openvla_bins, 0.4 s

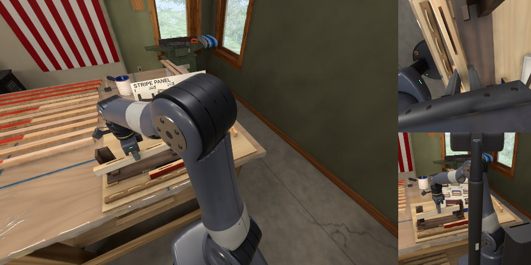R -251 91 597, 0 71 70, -48 -62 63, 18. Base. Camera 628, 0 -71 -70

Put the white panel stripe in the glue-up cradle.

129 136 166 127 129 127 1 128 128 128
